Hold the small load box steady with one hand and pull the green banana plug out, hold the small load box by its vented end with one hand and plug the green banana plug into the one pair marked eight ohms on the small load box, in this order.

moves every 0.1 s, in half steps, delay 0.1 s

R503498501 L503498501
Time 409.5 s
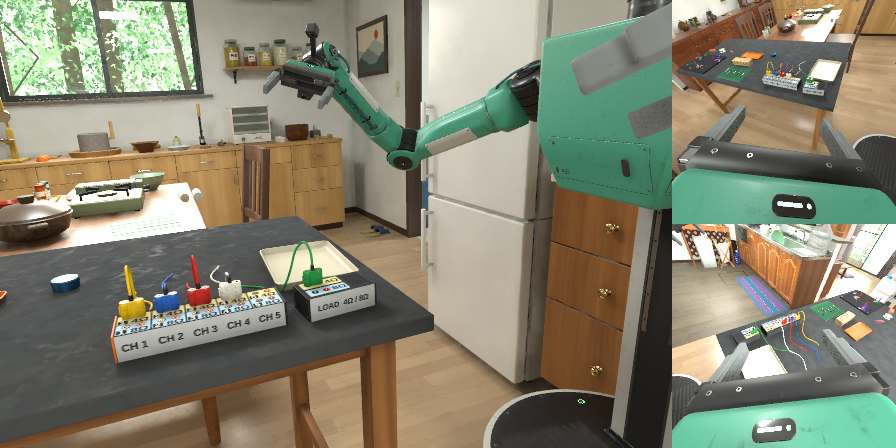C515 R478495494473539412406470515110e551534584 L546501331430543558571529564110e642550313

R506504494503498503500 L498500507
R511512483508496506500 L491504518497500499500
R517522471514494510500 L481510532497502497500
R522532460520492514500 L475514543496502495500
R528542448526488521500 L468520554495502491500
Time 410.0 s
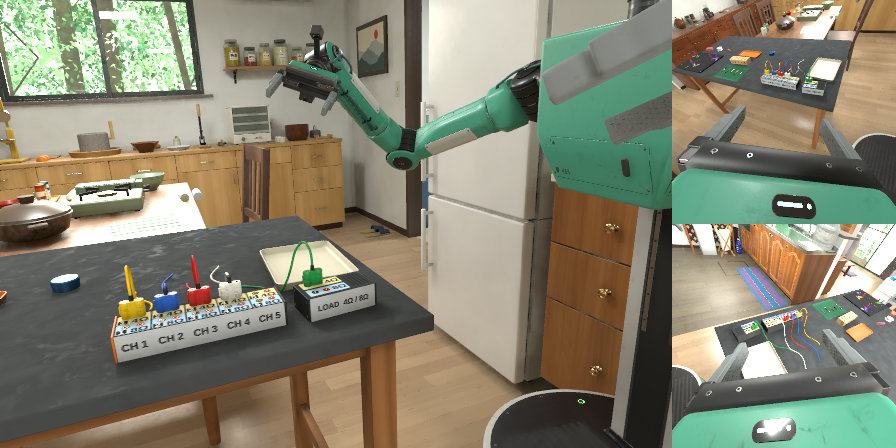C515 R481499489474544414407464510110e550533583 L543503335432545557572529563110e641549313

R535550437532484525500 L461522564492502490500
R540556431535480528500 L455524573492502490500
R542560426538478529500 L450528577492502490500e446492502
R543560428538476529500 L449530579492504490500e434496510
R543560428538474529500 L448528582492504490460e427498515
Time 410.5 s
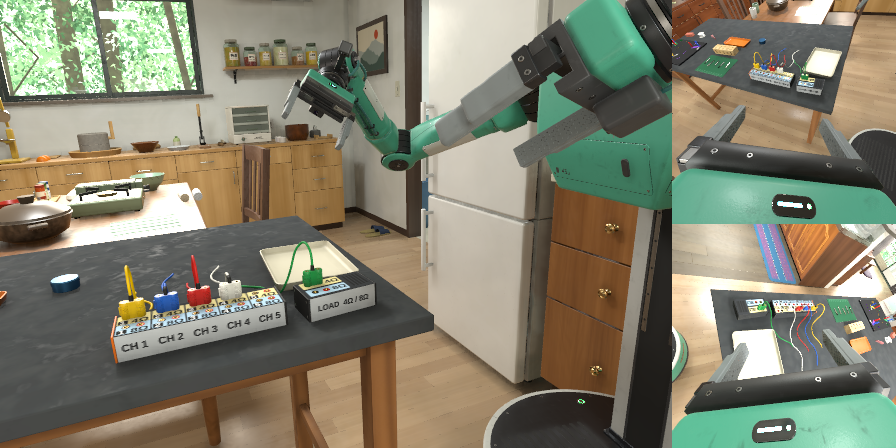C515 R490514471474563427420444480110e545533577 L531510353438555555576526560110e632546312

R540558433536474532500 L451528583492502488460e422498519
R539558436536472532500 L451530583492502488460
R538556438536470532500 L450530581490504489471
R536554439536470532500 L450532581490504489500
R533552442535470532500 L450532581491504486500
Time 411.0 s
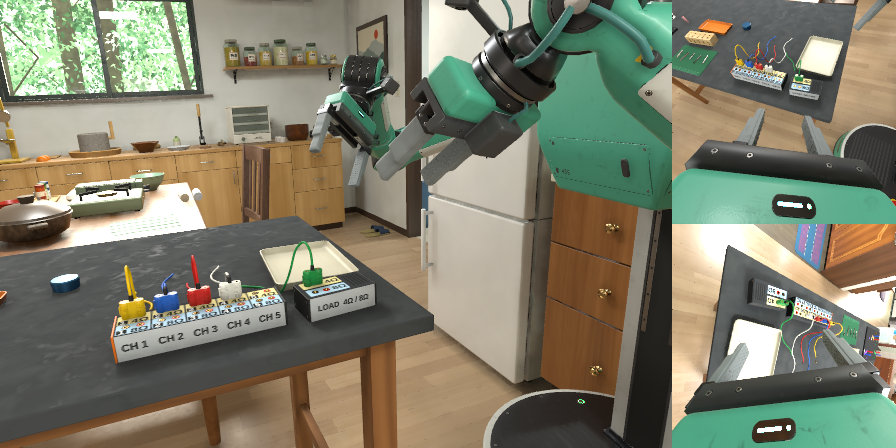C515 R500530453470578445448438441110e537532564 L517519375446566552580522555055e612545317

R531550445533468533500 L450532581491504486500
R529550450533468535500 L450534581489502487500
R524550453533466535500 L452536580489502487500
R519548457533466533500 L454538580488504485500
R516544461533468533500 L455542577488504485500
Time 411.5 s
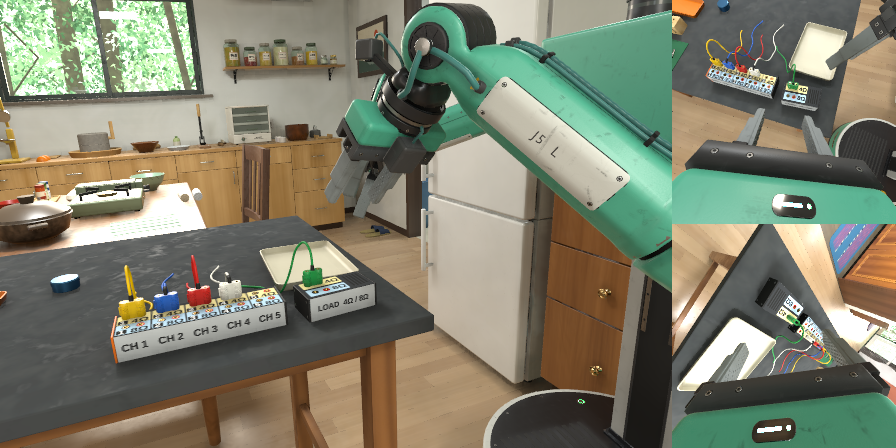C515 R506544439459582460489452413110e530531550 L503529396457577547585516551055e590544330

R512542466533468535500 L456544575488504483500
R508538470531468534500 L459546570486506484500
R505534477528470531500 L464546561486506484500
R500528483524474527500 L474546552488504483500
R498524488519476525500 L482542538488504483500
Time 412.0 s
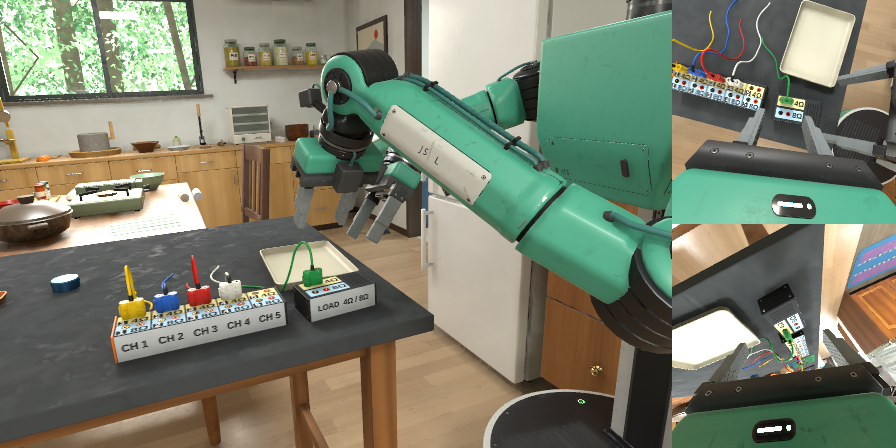C515 R508555431445578469526481405110e526527539 L492542414473588539589507545055e573541346

R495518491516480522500 L486540528488504485500
R496514495514486516500 L494532519490502489500
R497510497510490511500e501504496 L498526511492502490500
R499506498505494507500 L501516504495502493500
R500502500501496504500
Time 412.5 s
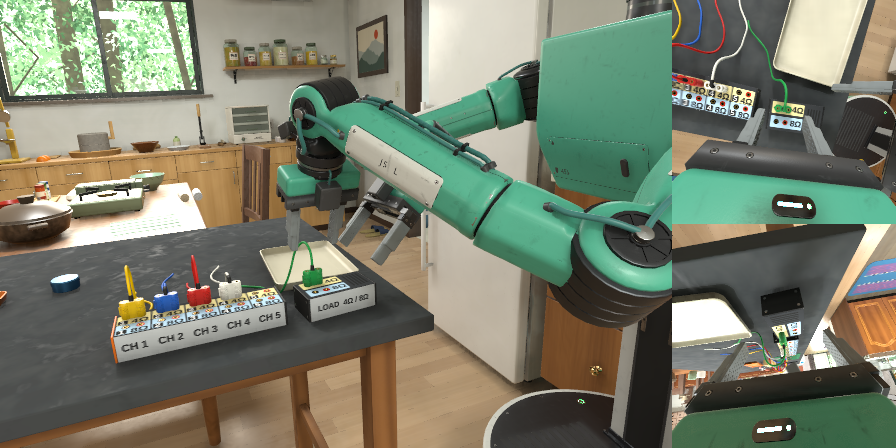C515 R506560429438572471542499409110e525526536 L489552420485594531590500543055e567540355

hold
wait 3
R503498501
R504496501 L503496501
hold
hold
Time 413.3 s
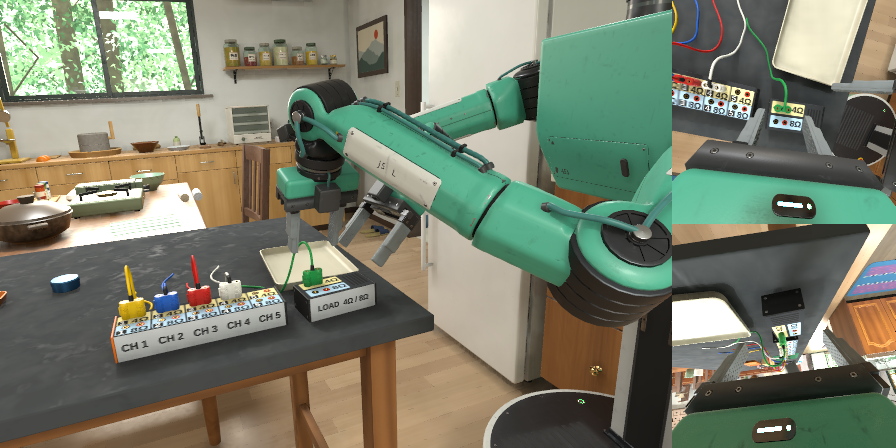C515 R507560429437572470543500410110e526526537 L489552420486594531591500542055e566540356

hold
R499508496 L502502499
R495520491 L502508499
R490532489 L502514499500498500500
R485538488500498500500 L502518499
R483542489 L503518501
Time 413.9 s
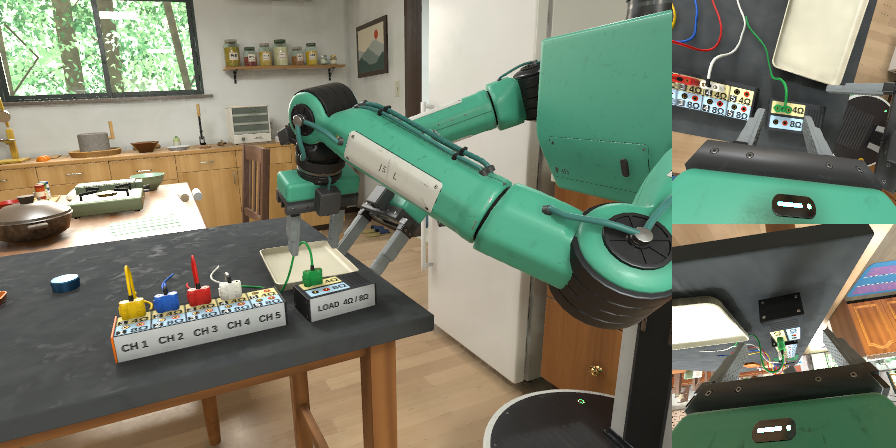C515 R505564427437572470543500410110e526528535 L489554420485594531590500543055e567540356

R484540491500498500478 L501518502500498500500
R487534492 L499516504
R489528493 L499514504
R492522494 L501510504
R494514496 L501506502
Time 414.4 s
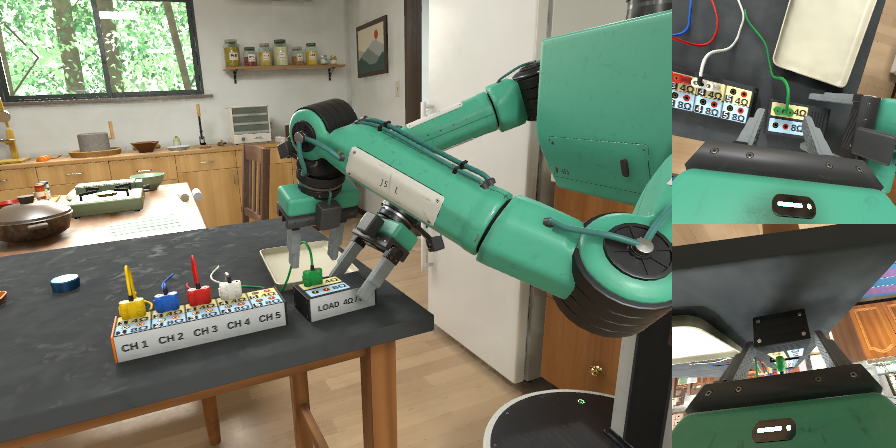C515 R501574424438572469544500410088e527532534 L489559420485594531590500544055e568543356

R497506499
hold
R503498501 L503498501
R503498501500500500460
R502498499500500500460
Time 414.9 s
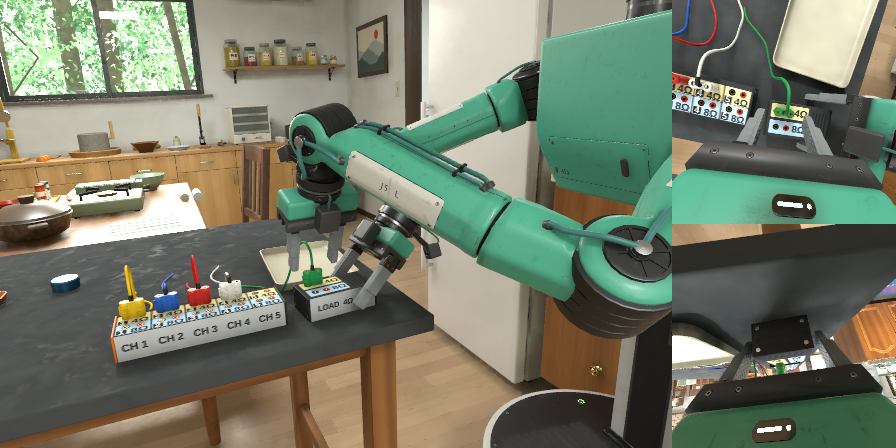C515 R500576424438572469544500410088e527533534 L488560420485594531590500544055e568543356

R502498499500500500460
R502498499500500500460
R503498501500500500490
R503498501500500500490
R503498501500500500490
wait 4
R500502500501500497500 L499510504498498501500
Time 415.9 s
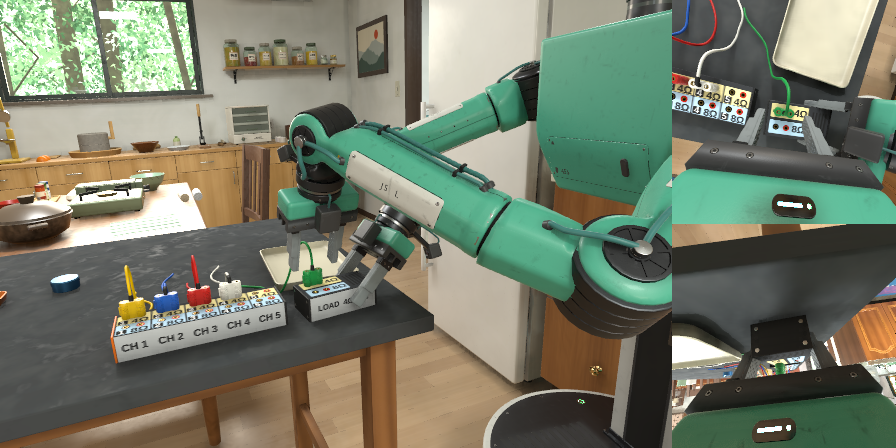C515 R500576424438572469544500410065e527533534 L488560420485594531590500544055e568543356

R500508500503500497500 L498520507
R499512498502500495500 L496526508
R497518499504500492500 L496526506500500500490
R497522499505500490500 L496520506
R497526499505500490500 L497514503
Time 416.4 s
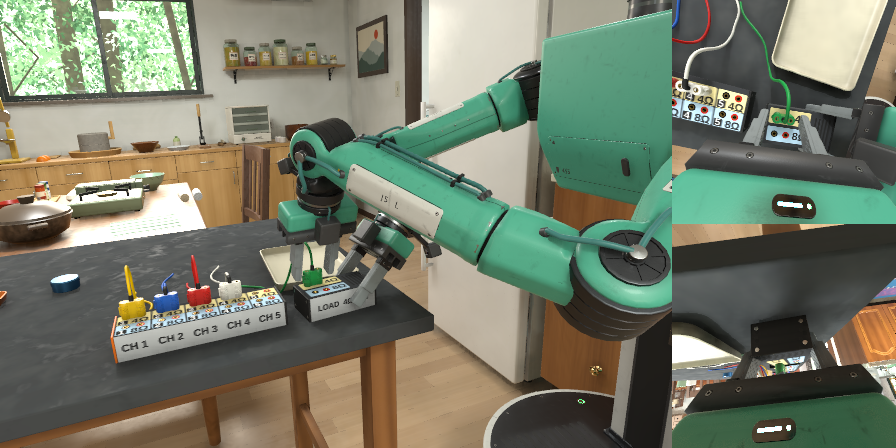C515 R500576424439573470544500410065e527533533 L488565422485594530589500545045e568545358

L498508501
R496526499
R496526499502500493500 L500500500
L500500500502500499460
L500500500502500499460
R497526497 L499500498500500500462
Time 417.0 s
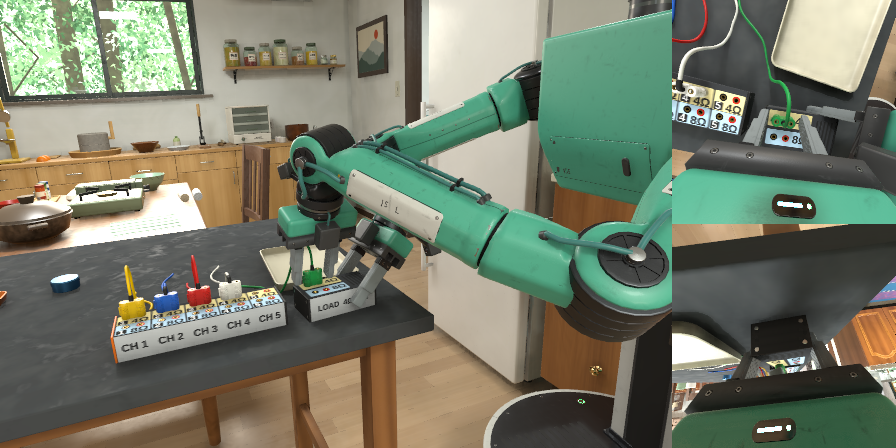C515 R500577424440575471544500410065e527532532 L487567423485594530589500545037e569546359

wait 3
L500500500
hold
hold
R495528498 L499494498
L499490498
L499486498
L499480498e494486496
L500474500
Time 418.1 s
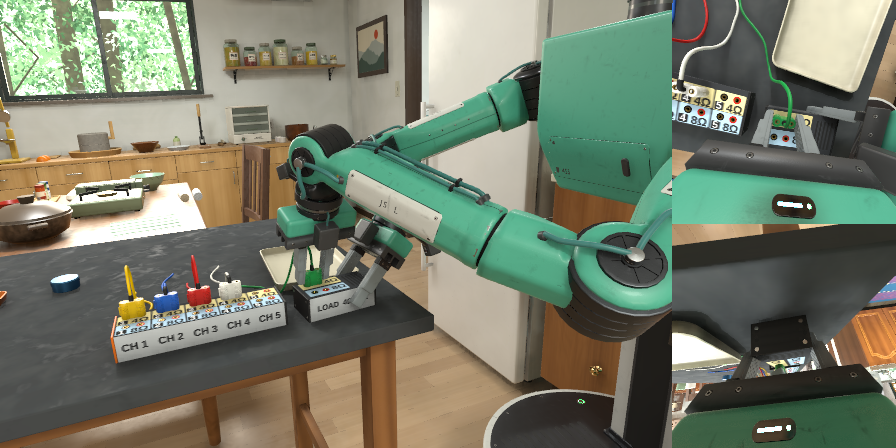C515 R500577424441575471544500410065e527532532 L487567422485594530589500545031e569546359

L503468501
L503472501
L503480501
L502488499
L500492500
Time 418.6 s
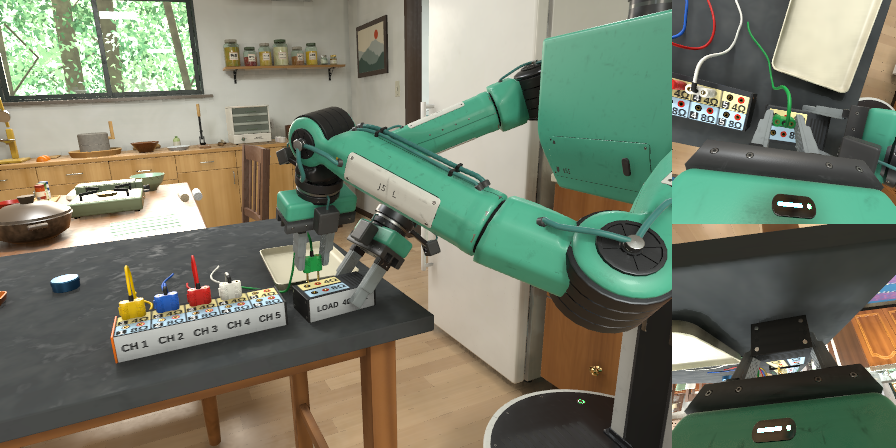C515 R500577424441575471544500410065e527532532 L488560423485594530589500545031e567543358

L499496498
hold
hold
L500500500
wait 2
L499502498
hold
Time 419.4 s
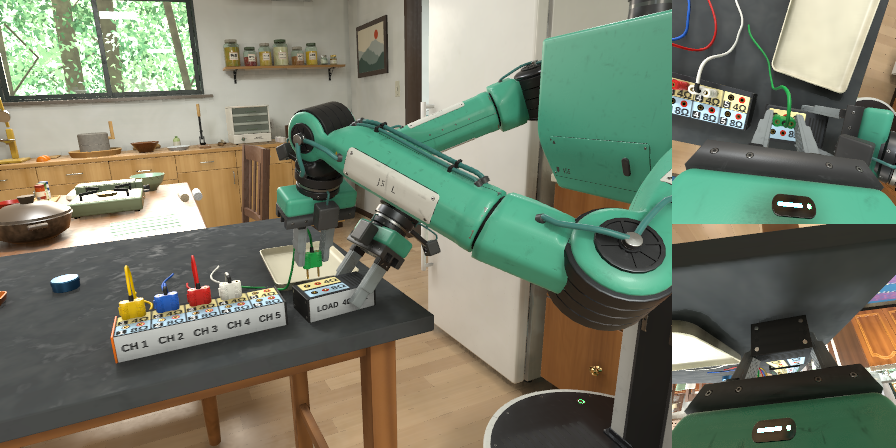C515 R500577423441575471544500410065e527532532 L488559423485594530589500545031e567542358

hold
hold
L502500493
L504500486
L507500478
L509502476
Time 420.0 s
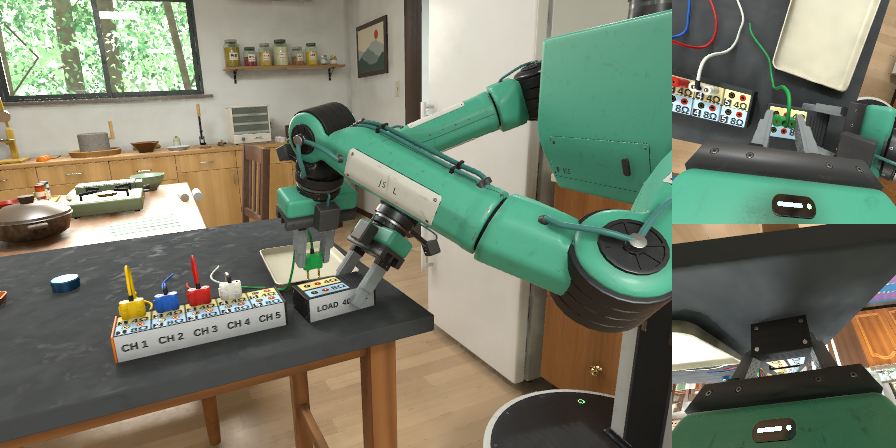C515 R500577423441575471544500410065e527532532 L488559421485594530589500545031e567543357

L509504476
L507506478
L505508485
L504510492
L501510497
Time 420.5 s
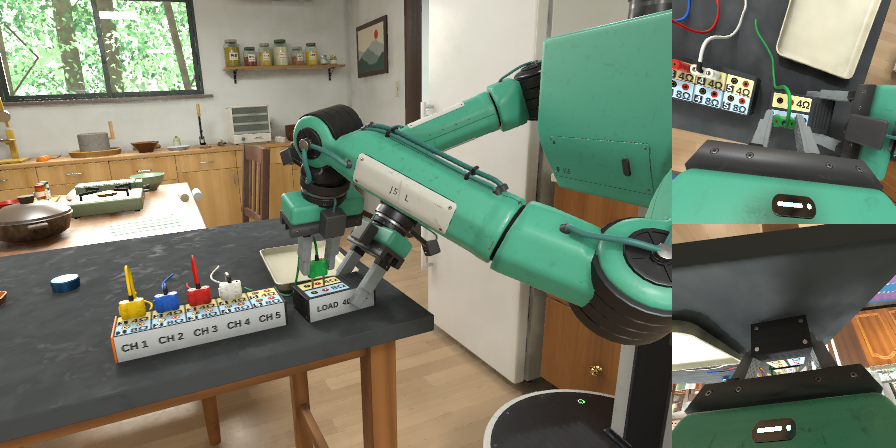C515 R500577423441575471544500410065e527532532 L490561416485594530589500545031e570544353

L499512498
L499512498
L500512500
L497518499
R498528501 L497520499
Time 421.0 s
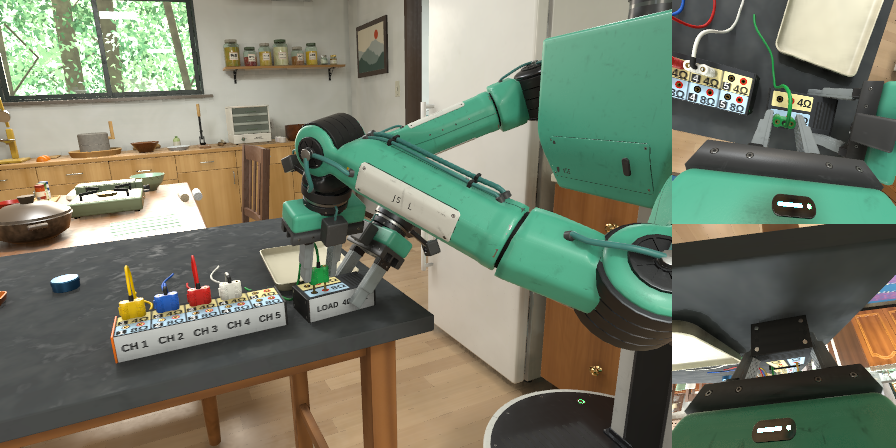C515 R500577423441575471544500410065e527532532 L490563416485594531589500545031e571545353

L499524498
L499526498
L499530498
L497536499
L497532499
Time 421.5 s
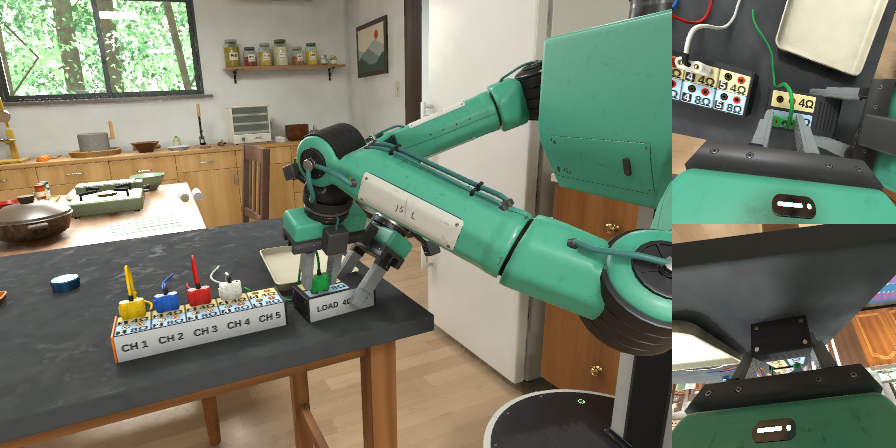C515 R500577423441575471544500410065e527532532 L490567415484594531589500545031e572547353

L499528498
L499520498
L499510498e499498496
L497502499e499494496
L498496501
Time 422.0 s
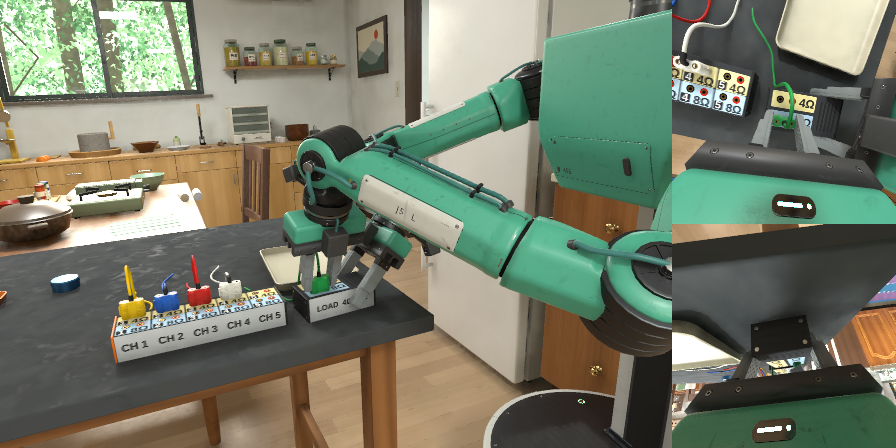C515 R500577423441575471544500410065e527532532 L490567415485594531589500545031e572547353

hold
hold
hold
R501514502500500500500 L499498498
R503504503499500503530 L499500498501500502525
R503500503
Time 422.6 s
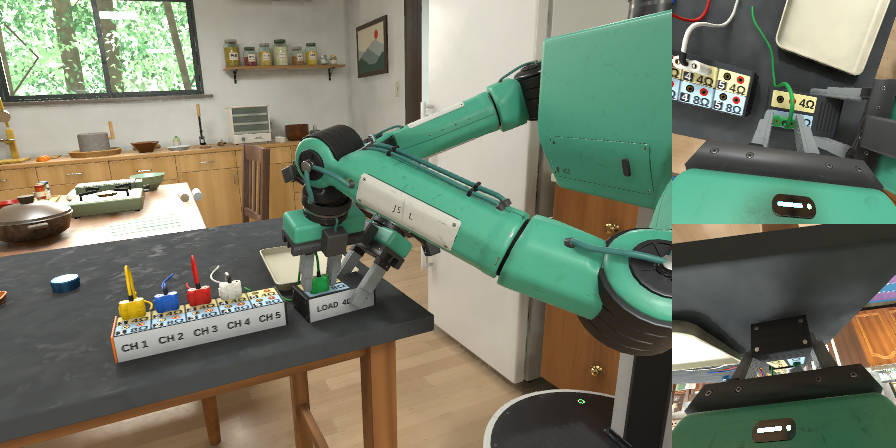C515 R500577423441575471544500410065e527532532 L490567416485594530589500545031e572546353

hold
hold
R505496502 L504496501
R510488505 L503488497
R518476509 L506474494
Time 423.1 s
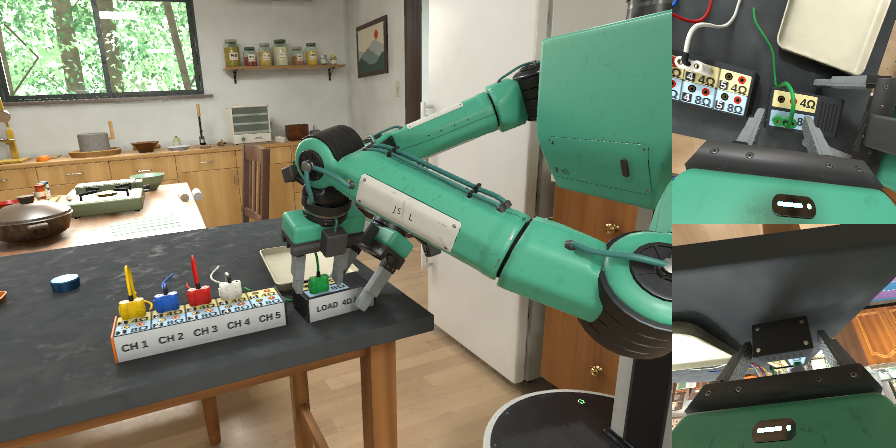C515 R500577424440574471544500410095e527532533 L490567415484594531589500545056e572547353

R528458514 L511454488
R536446517e496484512 L514440487
R538434518e495482510 L518428485
R539430520 L519424489
R538430518 L520426491
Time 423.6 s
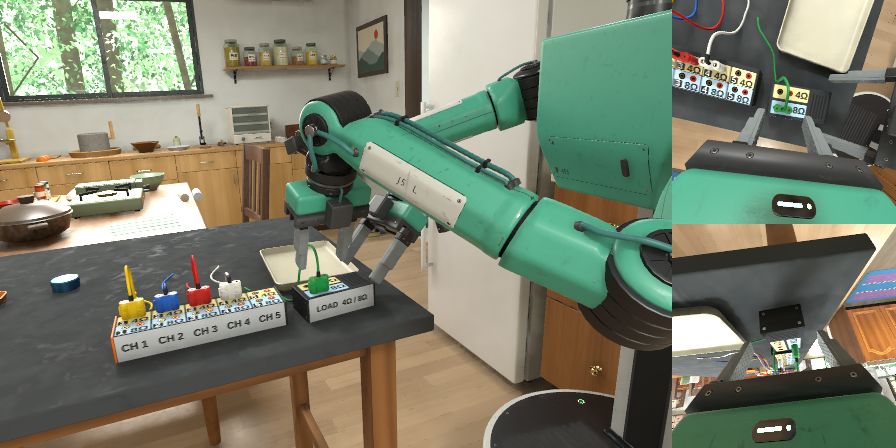C515 R507565427440574471544500410095e526528535 L493554412484594531589500545056e571542350

R533436516 L521434493
R525450512 L518450496
R517466507 L512464498
R510482503 L506480500
Le499492496
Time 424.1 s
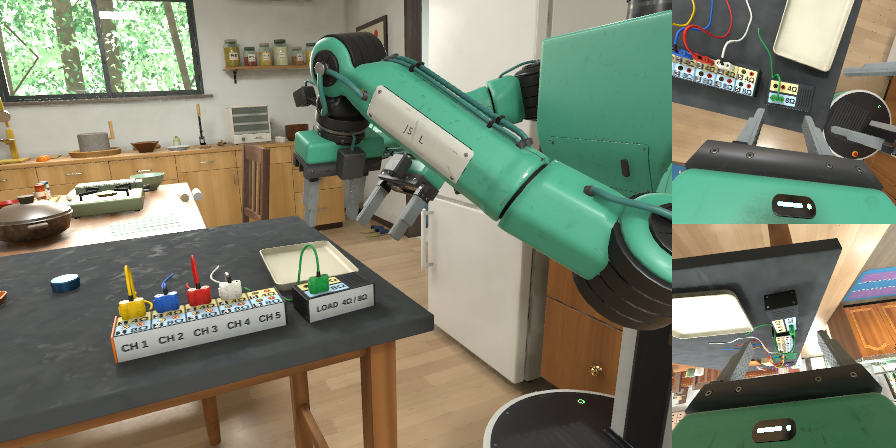C515 R515550431440574471544500410095e524521536 L497539410484594531589500545056e569536348

hold
hold
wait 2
L503498503
hold
hold
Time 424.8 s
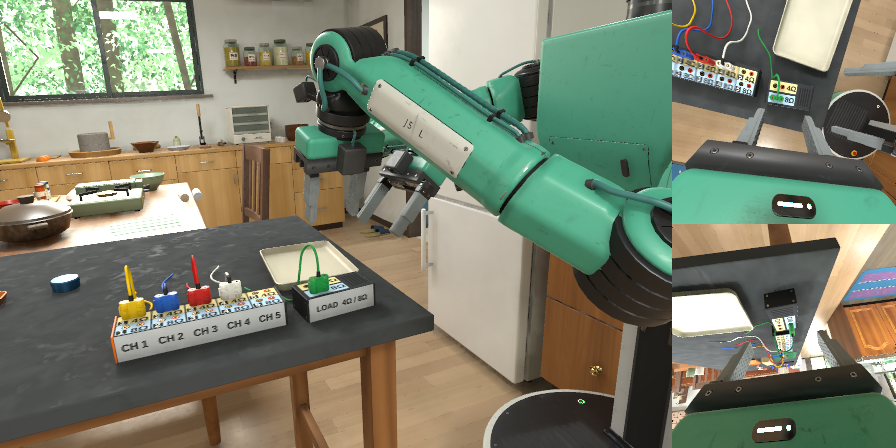C515 R515550431440574471544500410095e524520536 L497538410484594531589500545056e569535347

L503498501
hold
hold
hold
hold
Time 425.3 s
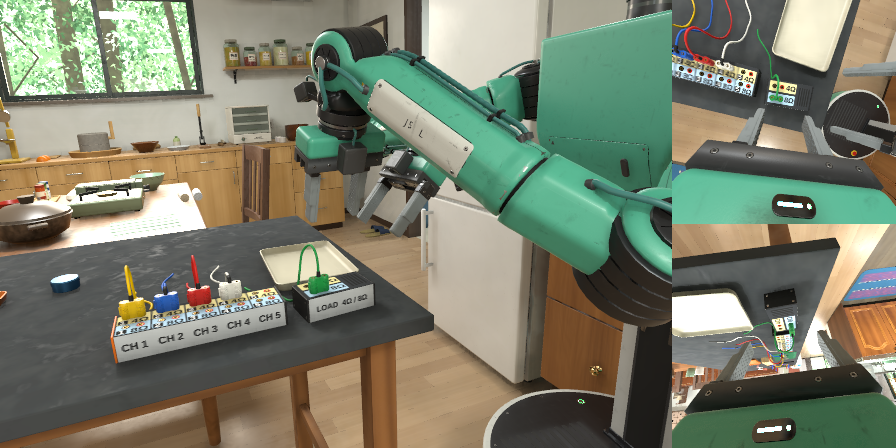C515 R515550431440575471544500410095e524520536 L497538410484594531589500545056e569535347

hold
hold
hold
hold
hold
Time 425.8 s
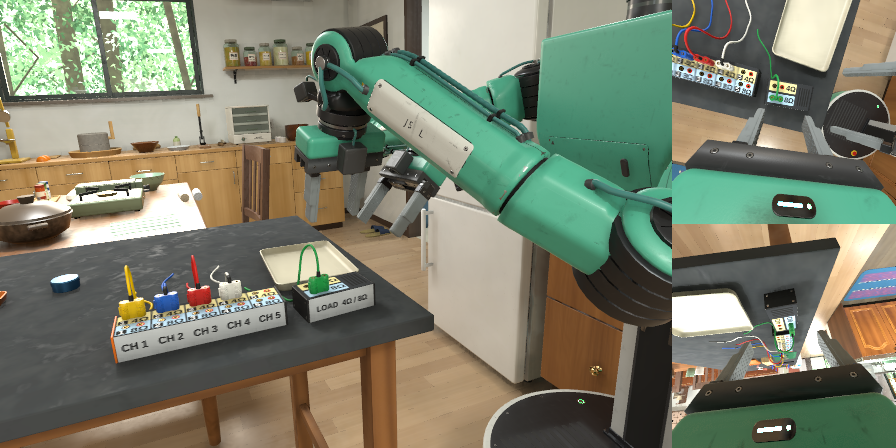C515 R515550431440575471544500410095e524520536 L497538410484594531589500545056e569535347

done
